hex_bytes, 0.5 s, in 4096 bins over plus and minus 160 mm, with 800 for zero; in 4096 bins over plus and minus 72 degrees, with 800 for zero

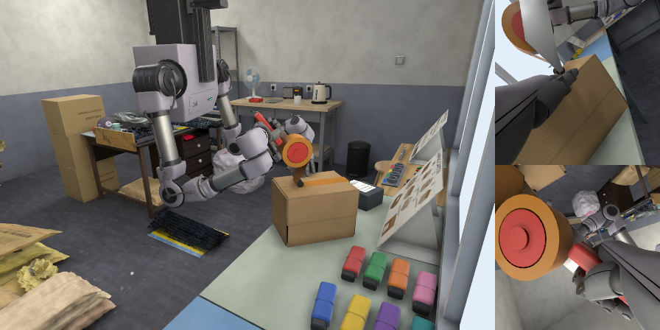R 120 228 1004, 75 -36 55, -36 47 80, 0, tips 27 72 99, 24 83 124, 5 28 75, -10 26 72, -24 23 58. L 198 499 1154, -6 95 -30, 20 30 93, 31, tips 55 -104 74, 30 -144 96, 5 -155 99, -20 -146 96, -44 -122 86. Base. Camera 646, -1 35 94, 100 3 0

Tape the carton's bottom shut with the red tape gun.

64E90548C8197B17E4FFF8008008008008008008008008008008008007FC8167E4800800800800800800B7A8008008008017F57DE80082382B800800800800800800800800800
